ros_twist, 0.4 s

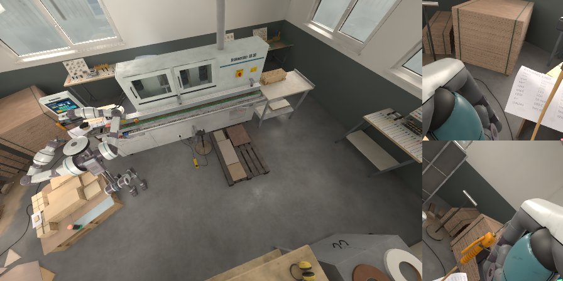R 666 122 1321, 37 28 -89, 36 83 41, 0, tips 30 55 100, 26 60 154, 8 55 93. L 644 331 1078, 42 -40 -81, -65 -76 4, 0, tips 30 -54 100, 26 -59 153, 9 -55 93. Base. Camera -1336 -876 2645, 48 -26 -84, -53 -85 -4

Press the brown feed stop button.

finished: true
